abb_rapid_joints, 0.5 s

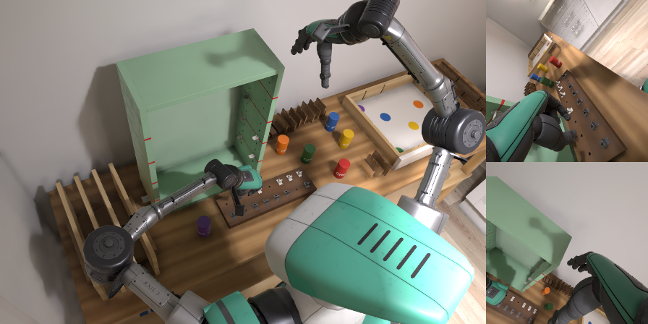R joints 156 37 -91 77 -77 103 -138, 467 -169 558, 0 0 -100, 100 0 0, 96, tips 15 -12 123, 21 106 124, 4 106 125, -13 107 122, -28 104 102. L joints 108 34 -102 109 98 -43 -24, 449 -50 106, 17 0 -99, 5 100 0, 9, tips 15 -30 125, 15 -64 125, 6 -43 74, -10 -40 66, -21 -39 60. Torso joints 193. Base. Camera -32 327 1126, 47 -34 -81, -46 -88 10
T_ROB_R: MoveAbsJ [156.5,37.0,-91.1,77.2,-77.5,103.2,-138.5], vmax, fine, tool0;
T_ROB_R: g_MoveTo 96.0;
T_ROB_R: Set_thumb [14.9,-12.0,123.1];
T_ROB_R: Set_index [21.1,105.6,124.2];
T_ROB_R: Set_middle [3.9,106.3,125.3];
T_ROB_R: Set_ring [-12.6,106.7,121.6];
T_ROB_R: Set_little [-28.2,104.3,102.2];
T_ROB_L: MoveAbsJ [107.7,33.8,-101.6,109.3,97.9,-43.2,-23.9], vmax, fine, tool0;
T_ROB_L: g_MoveTo 8.9;
T_ROB_L: Set_thumb [14.8,-29.5,124.7];
T_ROB_L: Set_index [15.2,-63.6,125.1];
T_ROB_L: Set_middle [6.1,-43.3,74.3];
T_ROB_L: Set_ring [-10.2,-40.0,66.1];
T_ROB_L: Set_little [-21.2,-39.3,59.7];
Set_torso [193.2];
Set_base [0.0,0.0,0.0];

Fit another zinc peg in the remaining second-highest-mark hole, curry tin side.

T_ROB_R: MoveAbsJ [156.6,37.0,-91.0,77.1,-77.5,103.3,-138.5], vmax, fine, tool0;
T_ROB_L: MoveAbsJ [103.1,35.0,-101.4,106.8,105.2,-42.1,-22.5], vmax, fine, tool0;
T_ROB_L: g_MoveTo 9.4;
T_ROB_L: Set_thumb [14.6,-29.7,124.7];
T_ROB_L: Set_index [14.9,-63.8,125.1];
T_ROB_L: Set_middle [5.8,-43.3,73.8];
T_ROB_L: Set_ring [-10.3,-39.9,65.9];
T_ROB_L: Set_little [-20.9,-39.4,59.9];
Set_base [0.1,0.0,0.0];
